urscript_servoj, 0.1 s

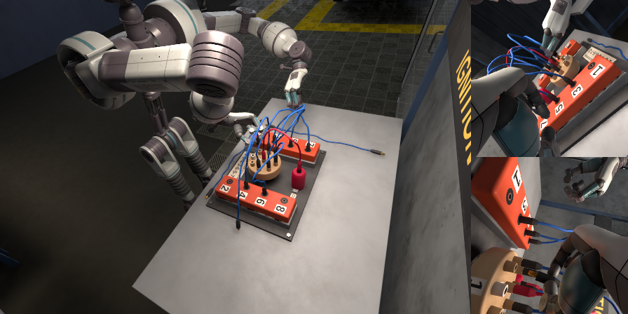R joints 110 -1 -141 138 9 -111 74, 464 25 181, 82 -43 -38, 49 87 9, 0, tips 26 43 133, 27 72 136, 9 57 78. L joints 32 77 -38 115 121 -46 -85, 523 299 162, 32 -25 -91, 2 97 -26, 6, tips 24 -39 133, 26 -77 135, 9 -54 93. Torso joints 562. Base. Camera 800 -596 807, -43 57 -70, 87 48 -14
servoj([1.9207, -0.0090, -2.4649, 2.4148, 0.1512, -1.9360, 1.2959]) # right
rq_move(254) # right
set_thumb([0.026, 0.043, 0.133]) # right
set_index([0.027, 0.072, 0.136]) # right
set_middle([0.009, 0.057, 0.078]) # right
servoj([0.5559, 1.3434, -0.6573, 2.0003, 2.1049, -0.8060, -1.4873]) # left
rq_move(242) # left
set_thumb([0.024, -0.039, 0.133]) # left
set_index([0.026, -0.077, 0.135]) # left
set_middle([0.009, -0.054, 0.093]) # left
set_torso([0.562])
set_base([0.000, 0.000, 0.0000])

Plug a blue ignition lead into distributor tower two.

servoj([1.8925, -0.0231, -2.4612, 2.3937, 0.1558, -1.9656, 1.2607]) # right
set_thumb([0.028, 0.058, 0.126]) # right
set_index([0.030, 0.059, 0.129]) # right
servoj([0.5547, 1.3421, -0.6583, 1.9978, 2.1053, -0.8070, -1.4888]) # left
set_base([0.000, 0.000, -0.0001])
